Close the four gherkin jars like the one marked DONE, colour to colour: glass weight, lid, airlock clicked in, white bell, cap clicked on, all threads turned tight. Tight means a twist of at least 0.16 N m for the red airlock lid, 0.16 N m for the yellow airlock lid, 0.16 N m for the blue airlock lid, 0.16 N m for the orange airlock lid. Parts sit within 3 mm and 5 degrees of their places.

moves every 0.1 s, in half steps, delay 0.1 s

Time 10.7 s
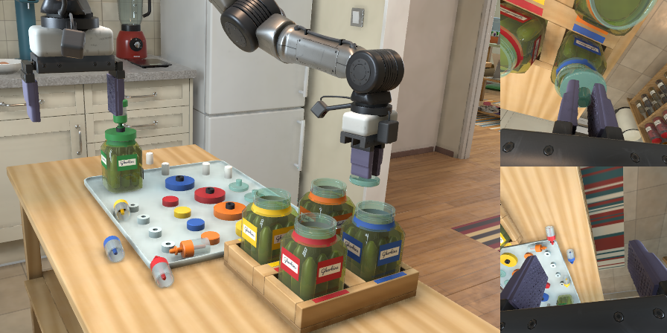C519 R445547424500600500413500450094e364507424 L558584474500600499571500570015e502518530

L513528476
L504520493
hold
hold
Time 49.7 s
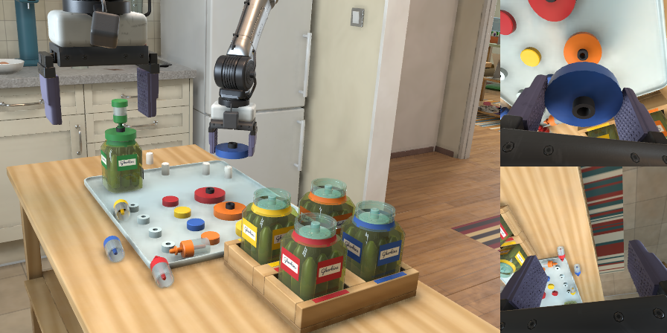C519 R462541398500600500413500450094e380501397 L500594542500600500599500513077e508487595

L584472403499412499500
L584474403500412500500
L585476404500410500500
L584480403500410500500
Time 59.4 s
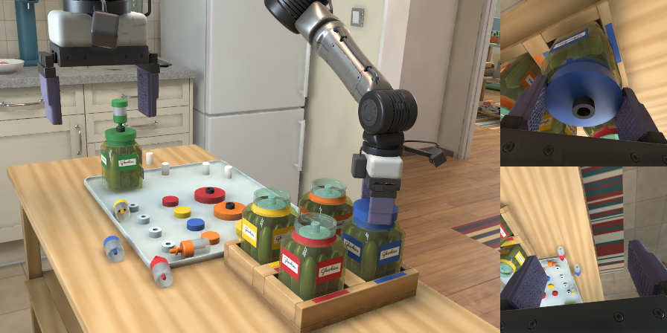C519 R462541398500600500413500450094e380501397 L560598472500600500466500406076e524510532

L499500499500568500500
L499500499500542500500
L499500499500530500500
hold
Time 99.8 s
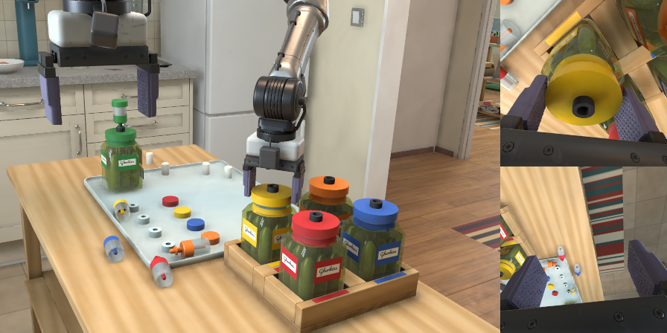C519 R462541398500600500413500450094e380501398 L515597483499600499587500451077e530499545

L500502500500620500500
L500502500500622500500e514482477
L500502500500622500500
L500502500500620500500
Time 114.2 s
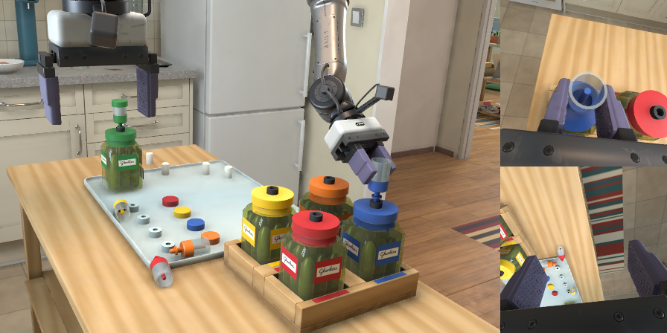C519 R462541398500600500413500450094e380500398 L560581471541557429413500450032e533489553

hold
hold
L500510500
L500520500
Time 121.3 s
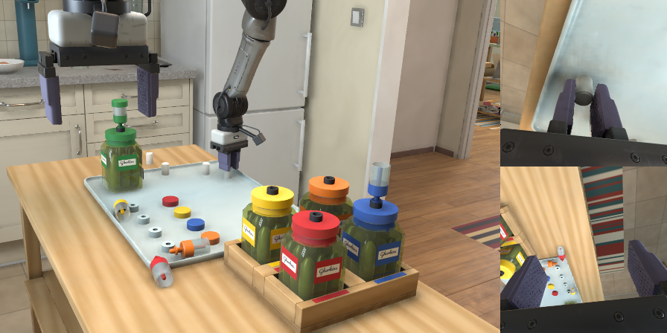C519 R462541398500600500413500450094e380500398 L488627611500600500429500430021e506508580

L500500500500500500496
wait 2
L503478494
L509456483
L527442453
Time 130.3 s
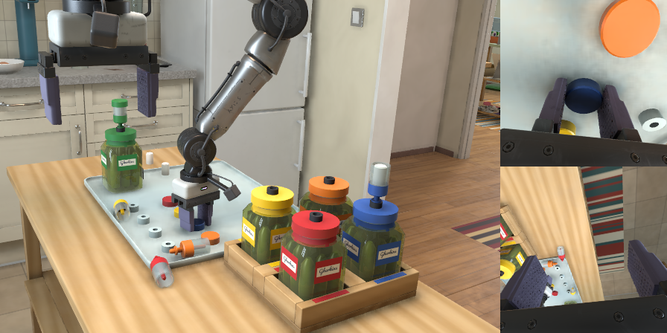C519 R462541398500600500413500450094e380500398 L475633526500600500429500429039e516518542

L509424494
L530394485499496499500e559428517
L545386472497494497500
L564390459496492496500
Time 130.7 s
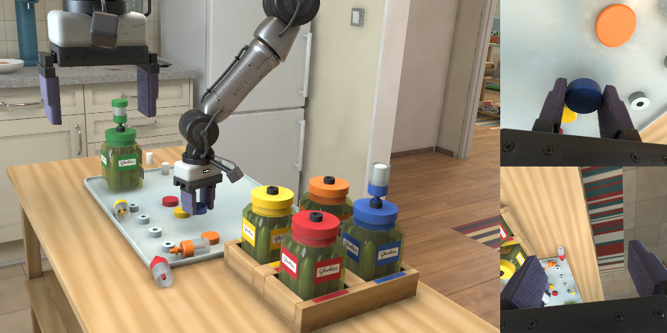C519 R462541398500600500413500450094e380500398 L478617524501600499430500428039e526504545

L578398451494492494500
L588410444494492494500
L595418437494490494500
L602426435496490496500
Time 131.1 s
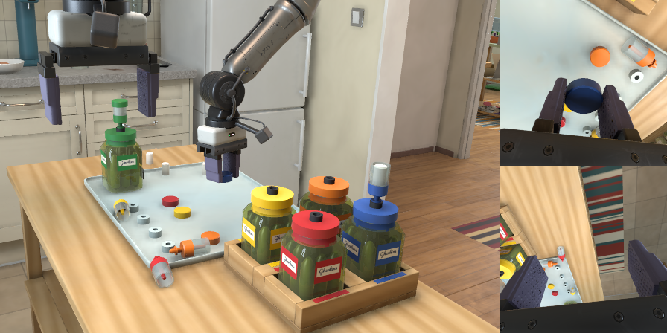C519 R461541398500600500413500450094e380500398 L497594512505600495435500424039e535487550

L605432435497490494500
L605440432496492493500
L608446430496492493500
L611450430494490494500
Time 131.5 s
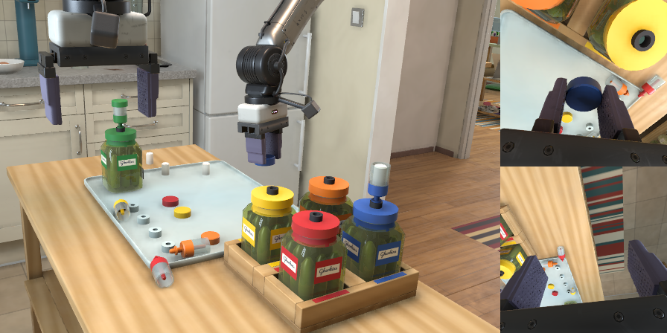C519 R461541398500600500413500450094e380500398 L519581498510599493440500420038e539475551

L612452428494490494500
L611456430496490493500e511476475
L612460428496490493500
L611468430496492493500
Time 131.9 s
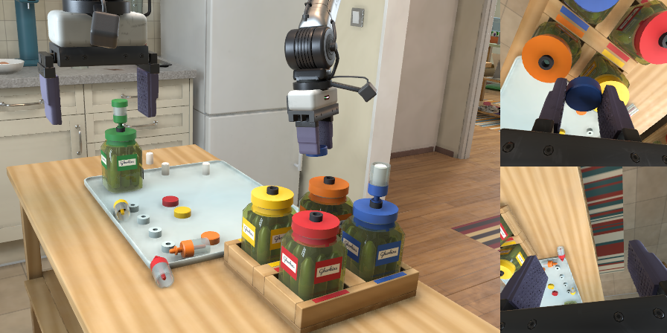C519 R461541398500600500413500450094e380501397 L540573485514599491446500416038e541470546

L602478435497492494500
L574496452499494496500
L543510472
L516514490
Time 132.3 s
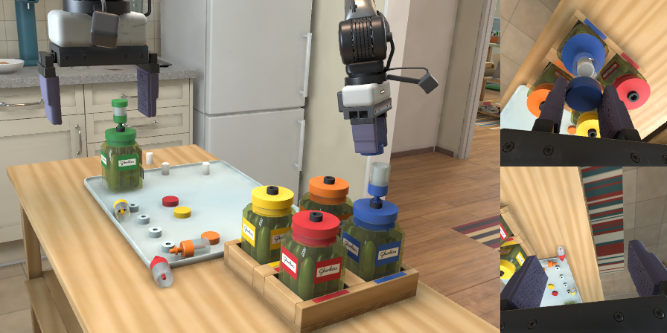C519 R462541398500600500413500450094e380501397 L558570473517598490450500413038e542472538

L504506499499500499500
hold
hold
L496504501494500489500
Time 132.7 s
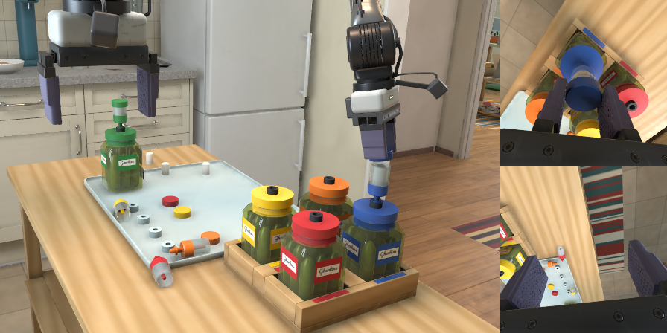C519 R462541398500600500413500450094e380501397 L559571472518598489450500414038e542472538

L494506503489500480500
L494506503490500484500
L500506500494500491500
L504506499497500494500
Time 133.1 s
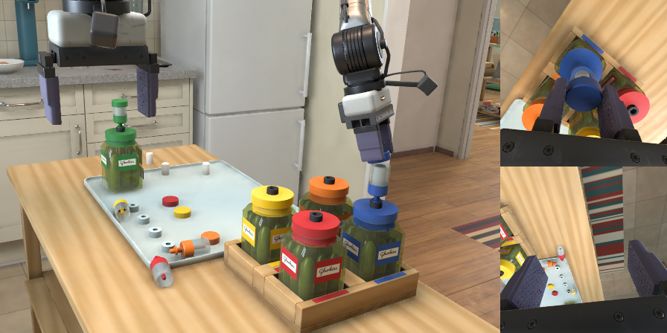C519 R462541398500600500413500450094e380501398 L559572472528595484450500414038e541473540

L504508499500500500500
L504508499507500513500
L504506499514500523500
L504504496517500528500
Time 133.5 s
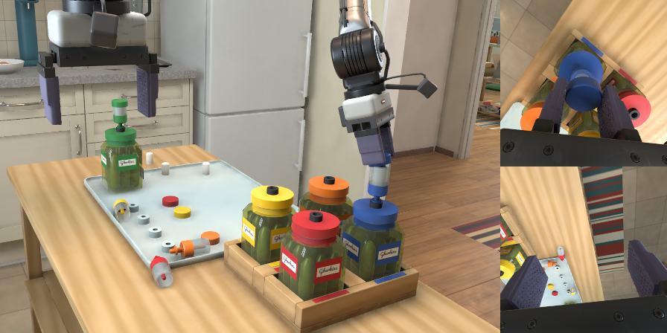C519 R462541398500600500413500450094e380501397 L560574472521597488450500413038e541473537

L503504497517500528500
L501504499515500527500
L500502500514500523500
L500502500508500514500
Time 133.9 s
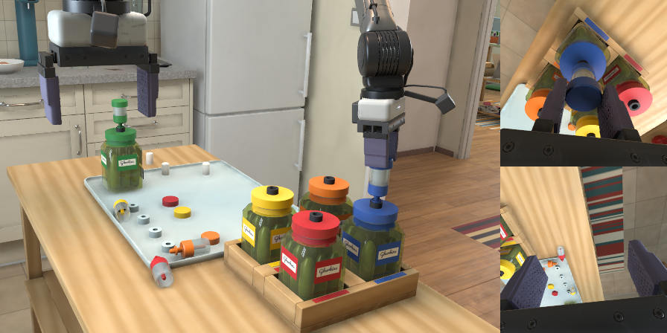C519 R462541398500600500413500450094e380501397 L560574472504600498450500413038e541475531

L500502500503500506500
hold
hold
L500508500
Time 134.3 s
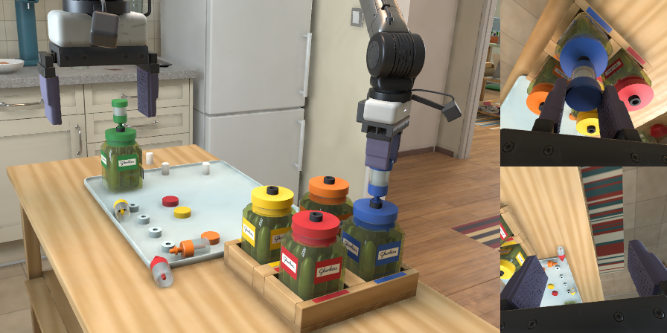C519 R462541398500600500413500450094e380501397 L560575472499600500450500414038e541475531

L500518500
L500524500
L499524501
L499524501
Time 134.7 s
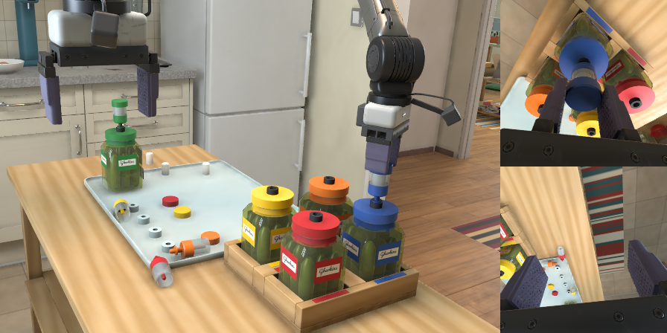C519 R462541398500600500413500450094e380500398 L560576472499600500450500413038e541476530

Le497508489
hold
hold
L499510501
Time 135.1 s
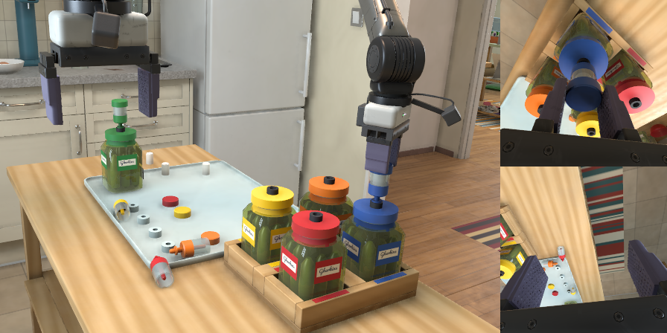C519 R462541398500600500413500450094e380500398 L560576472499600500450500414038e541476529

L499498501
L500496500
hold
hold
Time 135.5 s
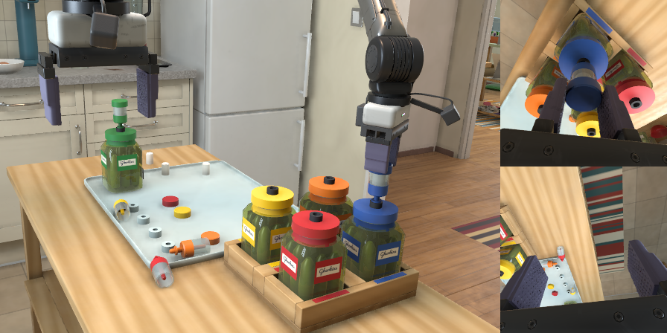C519 R461541398500600500413500450094e380500397 L560576472500600500450500414038e541476530

hold
L500500500
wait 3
L500500500500500500513
hold
hold
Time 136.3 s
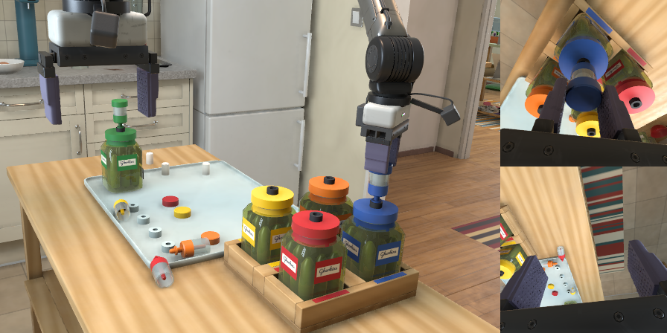C519 R461541398500600500413500450094e380500398 L560576472500600500450500414039e541476530

hold
hold
hold
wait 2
L492470500501502501500
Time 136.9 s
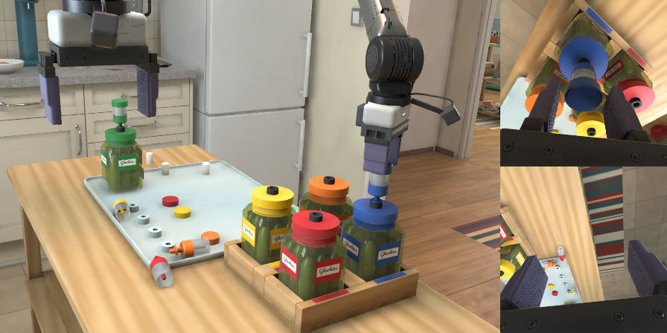C519 R462541398500600500413500450094e380500398 L560576472500600500450500414051e541476530

L476442499503504503500
L439446490506510509500
L397474484510518516500
L369502481514524520500
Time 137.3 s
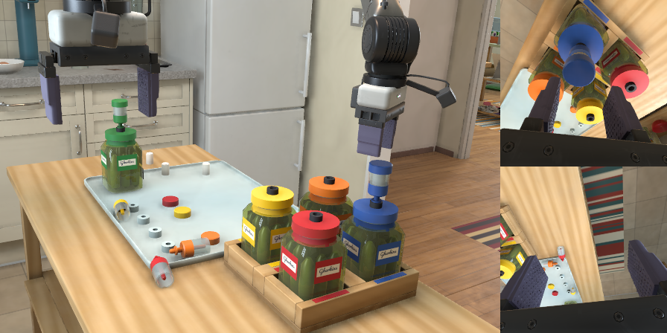C519 R462541398500600500413500450094e380500398 L548567470494600504443500417051e542471532

L364520483514526520500e496518453
L363536481516528518500e490532436
L366544481517526517500e485538425
L370552483517526517500
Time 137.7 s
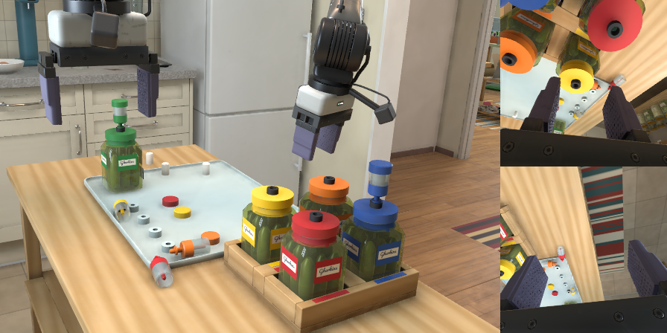C519 R462541398500600500413500450094e380500398 L519573466483597518429500430051e540477520

L376556483517524517500
L380564484518524516500
L383572484518524513500
L387580486518526513500
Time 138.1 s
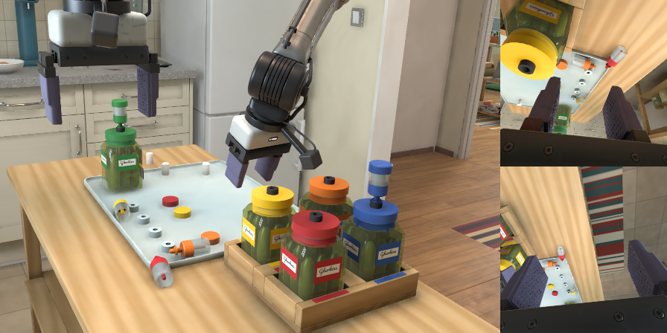C519 R462541398500600500413500450094e380500398 L497585463478592532418500442051e531491503

L394586487520526511500e417578414
L407596488518524510500e401582421
L422604490517520509500e390586435
L446602494511514506500e393580457
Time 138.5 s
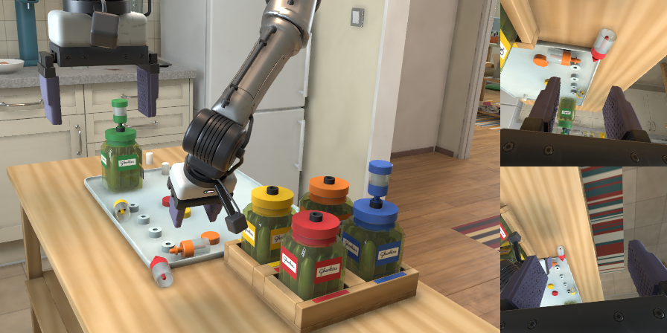C519 R462541398500600500413500450094e380500398 L474607460478584550409500459051e511508487

L470588496506508503500e408564476
L490554499e445536490
L500520500
hold
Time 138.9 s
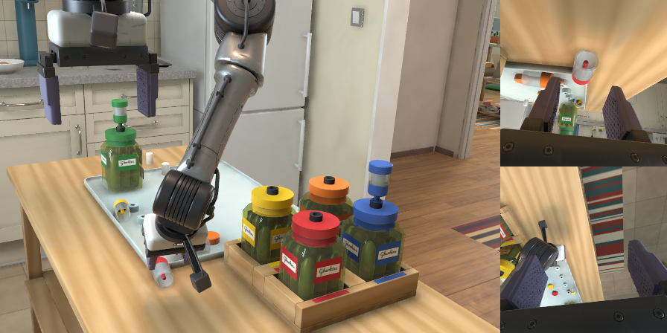C519 R461541398500600500413500450094e380500398 L470619460478582553407500462051e498517483

hold
hold
hold
L493512516
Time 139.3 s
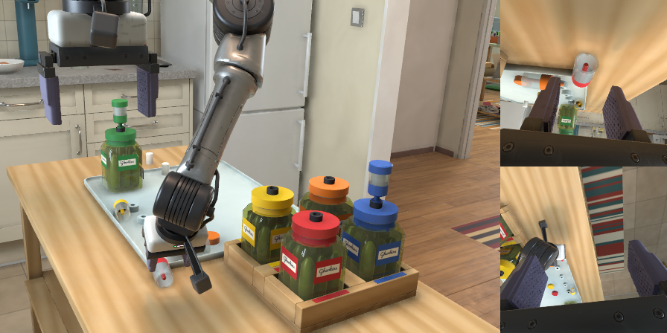C519 R462541398500600500413500450094e380500398 L470619460478582553407500462051e498517483

L484526532
L479538547500502500500
L480540545
L484540532
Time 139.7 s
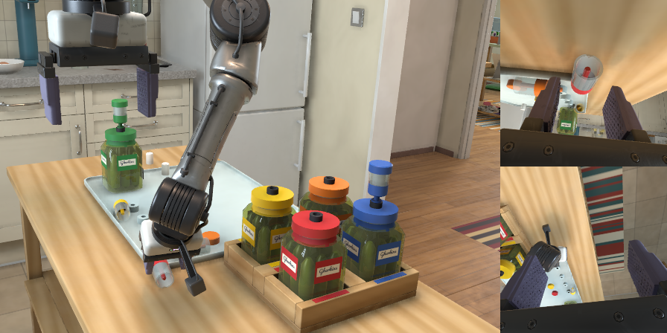C519 R462541398500600500413500450094e380500398 L466626468479582553407500463051e496521487

L490536518500500500460
L496524507500500500460
L499512501500500500460
hold
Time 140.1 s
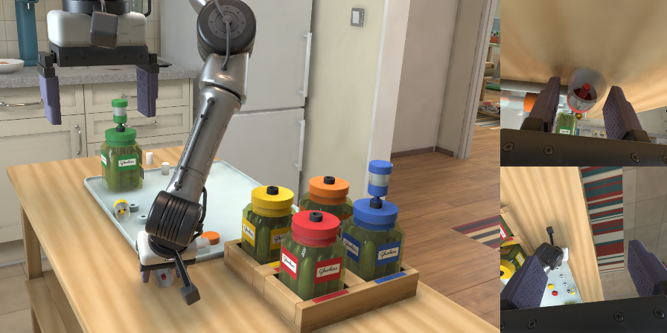C519 R462541398500600500413500450094e380500398 L465631471479582553407500463040e491525488

L501502499500500500460
L500500500500500500465
hold
hold
hold
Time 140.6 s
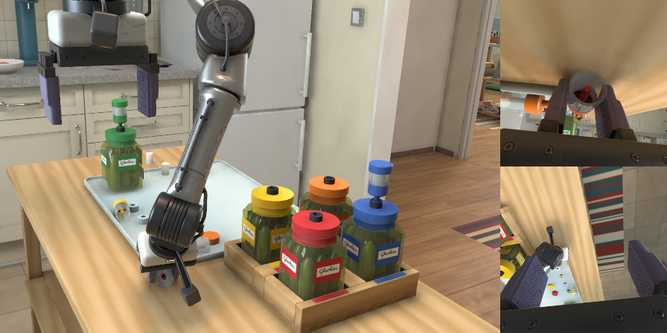C519 R462541398500600500413500450094e380500398 L465631471479582553407500463032e491525488

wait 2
L507464496496500499500
L518430493489498494500e596442506
L548416489470492484500
L564420485453486479500
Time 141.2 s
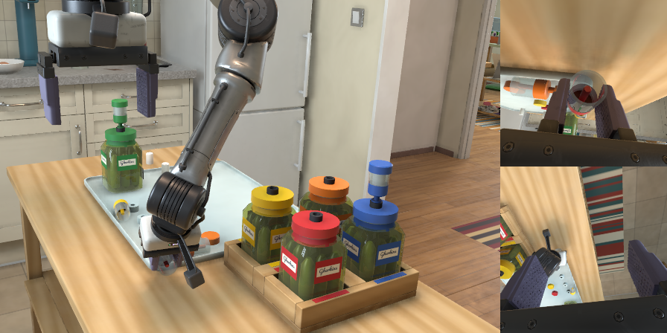C519 R462541398500600500413500450094e380501397 L470620469483588544408501461032e507515490

L576422480444484474500
L589424476439484470500e593418562
L596424472435482466500
L605424472434480462500
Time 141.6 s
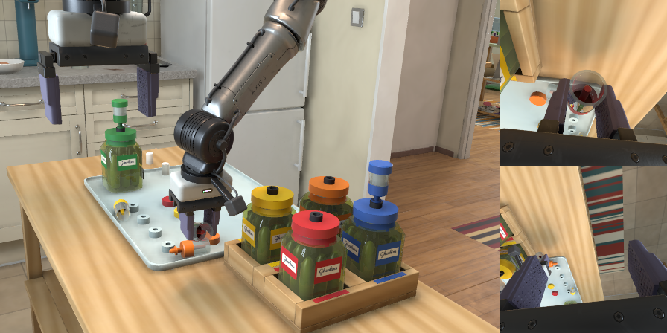C519 R462541398500600500413500450094e380500398 L488604464501600501413501450032e527498504

L612422471432480457500
L622420469431480453500
L630418469428480447500
L630420472432478443500
